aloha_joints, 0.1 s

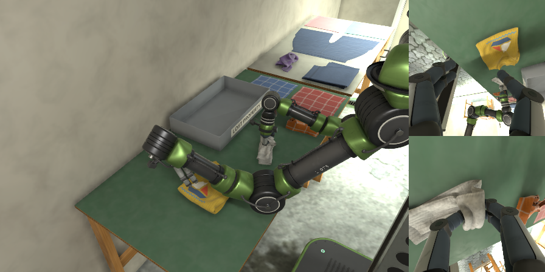R joints -13 12 95 15 -105 99, 531 -145 46, 7 -42 -90, 13 -89 43, 5, tips 0 -13 146, 12 8 148, -12 9 148. L joints 32 37 91 51 -116 151, 563 404 266, -20 -31 -93, 83 -56 1, 75, tips 0 46 145, 12 -46 147, -12 -45 146. Torso joints 627. Base. Camera 53 947 1004, 49 -61 -62, -80 -59 -4
[0.557, 0.646, 1.593, 0.896, -2.016, 2.628, 0.59, 0.000, 0.046, 0.145, 0.012, -0.046, 0.147, -0.012, -0.045, 0.146, -0.235, 0.215, 1.664, 0.265, -1.840, 1.730, 0.04, 0.000, -0.013, 0.146, 0.012, 0.008, 0.148, -0.012, 0.009, 0.148, 0.627, 0.000, 0.000, 0.000]

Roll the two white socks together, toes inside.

[0.556, 0.647, 1.592, 0.895, -2.016, 2.628, 0.60, 0.000, 0.047, 0.145, 0.012, -0.045, 0.147, -0.012, -0.046, 0.146, -0.327, 0.221, 1.629, 0.090, -1.825, 1.752, 0.00, 0.000, 0.000, 0.141, 0.012, -0.004, 0.142, -0.012, -0.002, 0.143, 0.627, 0.000, 0.000, 0.000]
